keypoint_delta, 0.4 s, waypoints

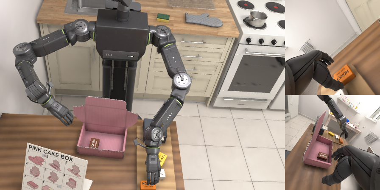R -257 1125 900, 7 98 16, 91 0 -40, 60, tips 12 3 105, 17 75 105, 3 75 105, -10 76 102, -23 78 91. L 155 1236 673, 1 98 -19, -6 19 98, 62, tips 13 -2 105, 18 -76 105, 3 -76 105, -11 -77 102, -23 -78 91. Base. Camera 2148, 7 72 69, 99 -10 0

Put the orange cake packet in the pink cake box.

R500500500504500498496500501i500500500m500500500r500500500l500500500 L501561488499500504499499495t500500500i500500500m500500500r500500500l500500500 B500500500
